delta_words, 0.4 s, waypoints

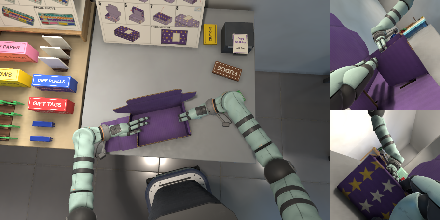R 80 948 144, -46 88 -10, -87 -47 -18, 15, tips 13 27 103, 18 61 104, 4 50 104. L -131 969 97, 47 88 2, -79 43 -44, 22, tips 39 -89 62, 23 -120 81, 4 -128 86. Base. Camera 1745, 0 98 19, 100 0 0

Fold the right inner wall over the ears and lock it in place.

R right 1 up 32 tipaway 2 ccw 1 tipright 9 open 5t500497500i500502500m500503500 L right 1 down 4 open 1t502501502i500500500m500500500 B500500500
